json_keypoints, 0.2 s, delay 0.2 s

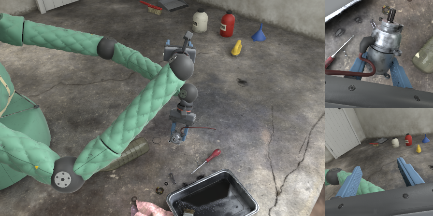R 924 45 570, 3 99 -13, 99 -4 -9, 72. L 922 -60 155, -21 -44 -87, -92 38 3, 45. Camera 865 -909 1093, -1 75 -67, 100 -1 -2
{"right": {"points": [920.1, -74.2, 585.6, 877.8, 46.6, 574.3, 969.3, 42.8, 565.6]}, "left": {"points": [947.5, -7.6, 259.4, 891.9, -47.6, 155.6, 952.2, -72.6, 153.5]}}

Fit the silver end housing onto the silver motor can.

{"right": {"points": [920.8, -74.9, 585.8, 878.5, 45.9, 574.5, 970.1, 42.1, 565.8]}, "left": {"points": [942.2, -80.7, 251.7, 912.6, -98.0, 133.4, 962.0, -122.4, 137.5]}}
